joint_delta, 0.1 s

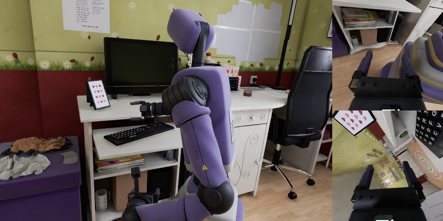R joints 2 53 -10 127 -8 -30 -5, 440 -214 767, 97 15 -19, -24 43 -87, 68. L joints -25 19 12 100 104 -78 73, 195 116 600, 26 -94 -24, -95 -29 9, 68. Torso joints 169. Camera -72 680 1062, 34 -90 -27, -93 -36 6

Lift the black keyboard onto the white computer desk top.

R609546392480505417401500
